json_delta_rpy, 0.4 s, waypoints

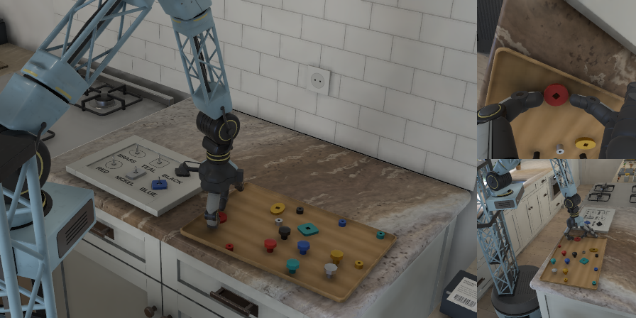R 580 -250 931, 7 1 -100, 100 7 7, 44, tips 0 -35 158, 30 124 157, 0 33 160, -30 125 157. Camera -863 -718 1913, 85 25 -47, 29 -96 2

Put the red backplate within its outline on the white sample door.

{"arm": {"position": {"x": -0.2, "y": 0.0, "z": -6.8}, "rotation": {"roll": 0.0, "pitch": -0.1, "yaw": 0.0}, "thumb": {"thumb_x": 0.0, "thumb_y": -0.4, "thumb_z": 0.3}, "index": {"index_x": 0.0, "index_y": 0.1, "index_z": -0.1}, "middle": {"middle_x": 0.0, "middle_y": 0.1, "middle_z": -0.1}, "ring": {"ring_x": 0.0, "ring_y": -0.1, "ring_z": 0.1}}}
